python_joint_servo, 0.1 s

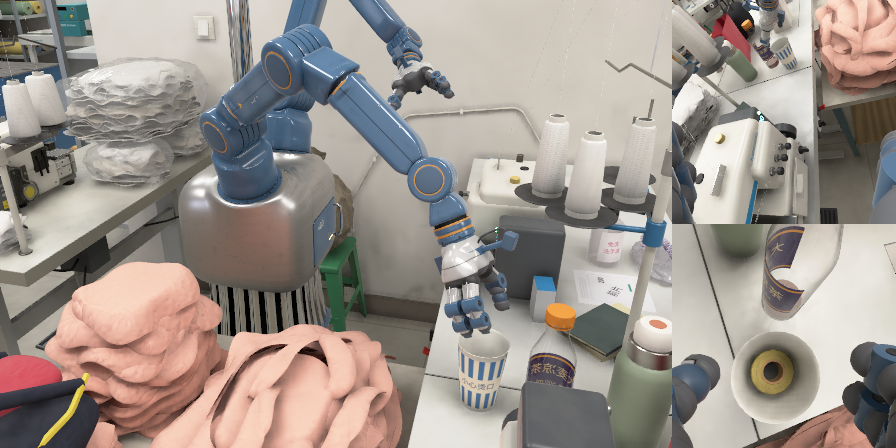R joints 26 42 -3 77 139 -22 -70, 602 -514 176, 46 -29 -84, -36 -92 13, 79, tips 0 -51 116, 15 50 117, -15 51 118. L joints -18 5 -21 131 67 47 -64, 400 48 371, 31 -84 -45, -90 -11 -42, 115, tips 0 72 116, 15 -71 117, -15 -71 117. Torso joints 174. Camera 597 -1296 670, -26 87 -42, 96 28 -2
right.servo_j([0.457, 0.732, -0.060, 1.349, 2.420, -0.382, -1.229])
right.gripper.move(0.079)
right.move_thumb(0.000, -0.051, 0.116)
right.move_index(0.015, 0.050, 0.117)
right.move_middle(-0.015, 0.051, 0.118)
left.servo_j([-0.319, 0.085, -0.369, 2.292, 1.174, 0.815, -1.121])
left.gripper.move(0.115)
left.move_thumb(0.000, 0.072, 0.116)
left.move_index(0.015, -0.071, 0.117)
left.move_middle(-0.015, -0.071, 0.117)
torso.move(0.174)

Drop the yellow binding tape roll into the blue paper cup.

right.servo_j([0.444, 0.617, -0.035, 1.427, 2.413, -0.433, -1.224])
right.gripper.move(0.080)
right.move_thumb(0.000, -0.052, 0.116)
right.move_middle(-0.016, 0.051, 0.117)
left.servo_j([-0.319, 0.085, -0.370, 2.292, 1.174, 0.816, -1.122])
